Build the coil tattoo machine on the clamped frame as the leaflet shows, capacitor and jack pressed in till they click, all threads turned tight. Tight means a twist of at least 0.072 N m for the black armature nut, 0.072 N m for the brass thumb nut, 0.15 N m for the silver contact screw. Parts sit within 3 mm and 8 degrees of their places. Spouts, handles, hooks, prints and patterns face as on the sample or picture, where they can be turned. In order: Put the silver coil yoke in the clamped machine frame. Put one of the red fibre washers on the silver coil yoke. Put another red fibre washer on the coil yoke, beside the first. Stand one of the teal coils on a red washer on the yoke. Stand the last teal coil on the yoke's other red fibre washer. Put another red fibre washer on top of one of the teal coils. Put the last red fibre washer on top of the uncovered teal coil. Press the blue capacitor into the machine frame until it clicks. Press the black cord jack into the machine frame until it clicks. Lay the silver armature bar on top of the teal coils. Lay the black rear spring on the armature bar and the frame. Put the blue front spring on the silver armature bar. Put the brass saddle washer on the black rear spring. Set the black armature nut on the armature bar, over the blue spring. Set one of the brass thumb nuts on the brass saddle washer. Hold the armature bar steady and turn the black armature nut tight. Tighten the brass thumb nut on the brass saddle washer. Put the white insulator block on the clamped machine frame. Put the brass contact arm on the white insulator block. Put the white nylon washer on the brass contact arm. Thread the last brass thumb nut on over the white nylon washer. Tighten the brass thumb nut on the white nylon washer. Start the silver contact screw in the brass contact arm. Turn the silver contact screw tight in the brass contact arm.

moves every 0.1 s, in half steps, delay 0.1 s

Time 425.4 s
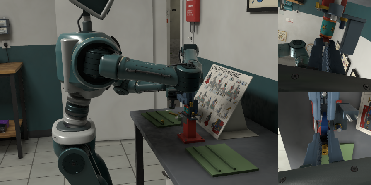C512 R551591610499600500591500541012e538551537 L548594618520518404598500521009e474592711

R500498500500500500506
R500490500e502486500
R500482500498492500500e504472501
R500484500500454500500e504466501
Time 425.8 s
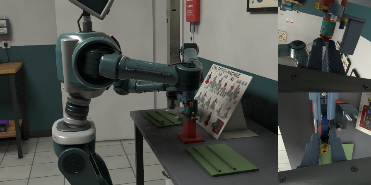C512 R551590610499600500591500541018e538550537 L548594618520518404598500521009e474592711

R500492500500412500500
R500498498500392500500
R500500500502388500500
R500500500502388500500
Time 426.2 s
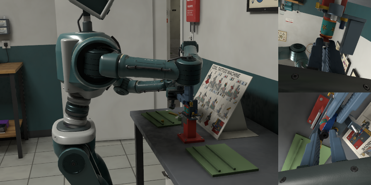C512 R551588610500600500541500591018e539546537 L548594618520518404598500521009e474592711

R500500500500386500500
R500500500500386500500
R500500500500386502500
R500500500500388502500
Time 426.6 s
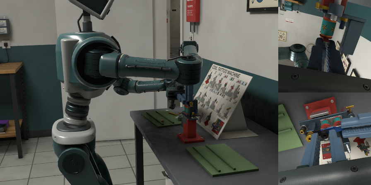C512 R551588610500600500471500596018e539545537 L548594618520518404598500521009e474592711

R500500500500386500500
R500500500502386500500
R500500500502386500500
R500504500500388500500
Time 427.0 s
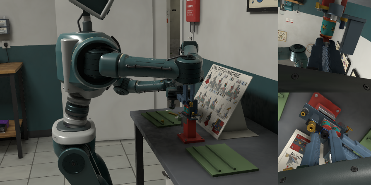C512 R551588610500600500410500543018e539545537 L548594618520518404598500521009e474592711

R500506500500386500500
R500502500500386502500
R500496500500386502500
R500494500502386500500
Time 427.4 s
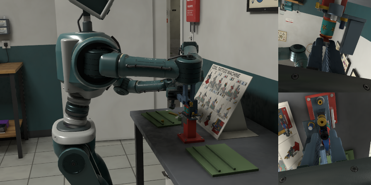C512 R551589610500600500407499463018e539544537 L548594618520518404598500521009e474592711

R500498500502388500500
R500500500500388500500
R500500500500386500500
R500500500500386502500
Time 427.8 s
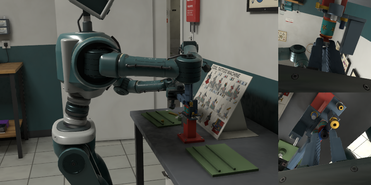C512 R551588610500600500464500407018e539544536 L548594618520518404598500521009e474592711

R500500500500388502500
R500500500500386500500
R500500500502386500500
R500500500500386502500
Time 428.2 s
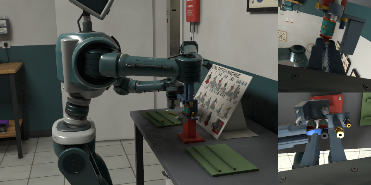C512 R551588610500600500553500415018e539543536 L548594618520518404598500521009e474592711

R500502500500394502500
R500512500500432500500
R500520500
R500516500500496500500
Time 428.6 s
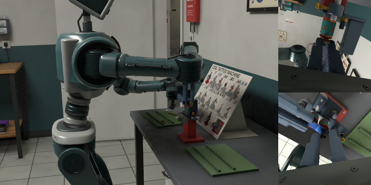C512 R551590610500600500588500452018e539544536 L548594618520518404598500521009e474592711

R500506500
hold
hold
R500500500500500500482
R500500500500508498500
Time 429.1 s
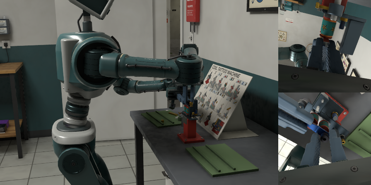C512 R551591610500600500588500452018e539545536 L548594618520518404598500521009e474592711

R500500500500546498500
R500500500500588500500
R500500500500610500500
R500500500500612500500
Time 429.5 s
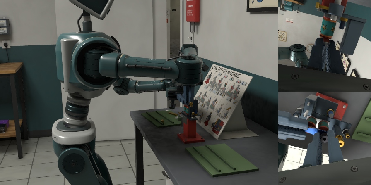C512 R551591610500600500560500420012e539545536 L548594618520518404598500521009e474592711

R500500500500614500500
R500500500500614498500
R500500500500612498500
R500500500500614500500
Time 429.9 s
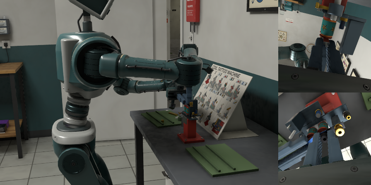C512 R551591610500600500473500404012e539546536 L548594618520518404598500521009e474592711

R502500500500614500500
R502500500500614500500
R500500500500614500500
R500500498498612500500
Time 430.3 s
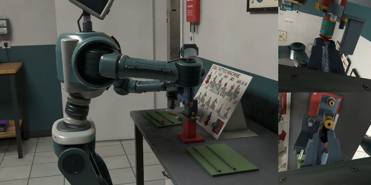C512 R551591610500600501411500455012e539547536 L548594618520518404598500521009e474592711

R500500500498612500500
R500500500498614500500e500496498
R500500500500614498500
R500500500500614498500
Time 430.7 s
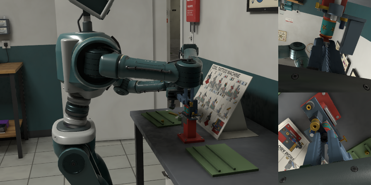C512 R551591610500600500403500525012e539547536 L548594618520518404598501521009e474592711

R500500500500614500500
R500500500500614500500
R500500500498612500500
R500500500498614500500
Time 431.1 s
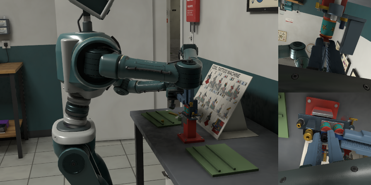C512 R551591610500600500462500592012e539549537 L548594618520518404598500521009e474592711

R500500500500614500500
R500500498500614500500
R500500498500612500500
R500500500500612500500
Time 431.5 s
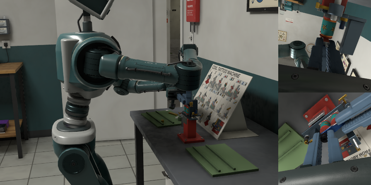C512 R551591610500600500533500594012e538550537 L548594618520518404598500521009e474592711

R500500500500612500500
R500500500500606500500
R500500500500568500500
hold
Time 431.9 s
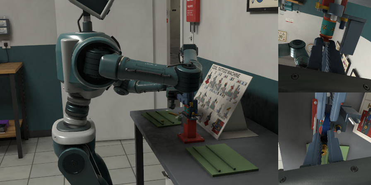C512 R551592610500600500589500546012e538551537 L548594618520518404598500521009e474592711

R500500500500504500500
hold
R500500500500500500510
R500500500500500500506
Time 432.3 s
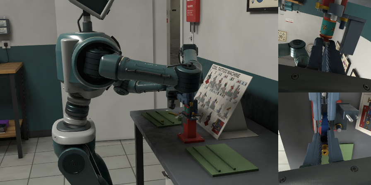C512 R551592610500600500591500541017e538552537 L548594618520518404598500521009e474592711

R500498500
R500490500e502484498
R500480500500494500500e504468499
R500484500500456500500e504466501
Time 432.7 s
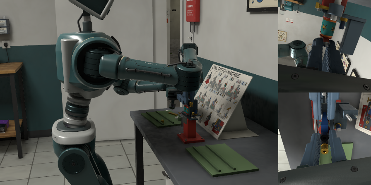C512 R551590610500600500591499541018e538550537 L548594618520518404598500521009e474592711

R500492500500412502500
R500498500500390502500
R500500500500386500500
R500500500500386500500
